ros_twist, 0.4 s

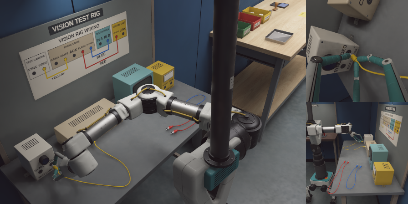R 590 299 44, 74 13 -66, -67 4 -74, 15, tips 0 -26 200, 7 3 198, -8 3 198. Base. Camera -301 505 1010, 61 -51 -60, -66 -75 -2

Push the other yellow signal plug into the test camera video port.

twist: {linear: {x: 0.021, y: 0.000, z: 0.007}, angular: {x: 0.00, y: 0.01, z: 0.13}}
gripper: {position: 0.019}
thumb: {thumb_x: 0.000, thumb_y: 0.000, thumb_z: 0.000}
index: {index_x: 0.000, index_y: 0.000, index_z: 0.000}
middle: {middle_x: 0.000, middle_y: 0.000, middle_z: 0.000}
cmd_vel: {linear: {x: 0.000, y: 0.000}, angular: {z: 0.000}}
